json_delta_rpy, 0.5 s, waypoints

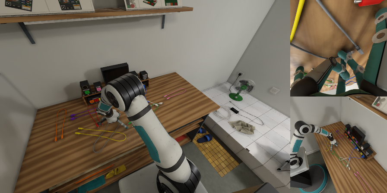R 614 146 10, 25 -23 -94, 70 -63 34, 26, tips 0 28 100, 112 -36 129, 12 -7 137, 4 21 148, -111 -36 130. Base. Camera 18 154 783, 67 -30 -68, -41 -91 0

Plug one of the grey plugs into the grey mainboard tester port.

{"arm": {"position": {"x": -0.3, "y": -0.3, "z": -0.6}, "rotation": {"roll": 0.1, "pitch": 0.1, "yaw": 0.1}, "grip": 0.20, "index": {"index_x": -0.3, "index_y": -0.4, "index_z": 0.3}, "middle": {"middle_x": -3.5, "middle_y": 28.8, "middle_z": 12.2}, "ring": {"ring_x": 11.0, "ring_y": -13.6, "ring_z": -10.2}, "little": {"little_x": -0.2, "little_y": -0.3, "little_z": -0.2}}}
